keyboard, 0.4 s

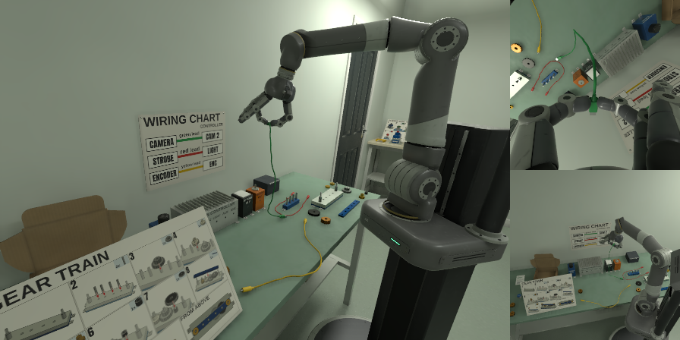R 54 115 918, -27 95 17, -96 -25 -15, 9, tips 0 -19 157, 30 106 172, 0 13 160, -30 99 175. Base. Camera 563, 1 31 95, 100 -3 0

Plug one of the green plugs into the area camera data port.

> a13 f96 s52 k2 q5 l3 x9
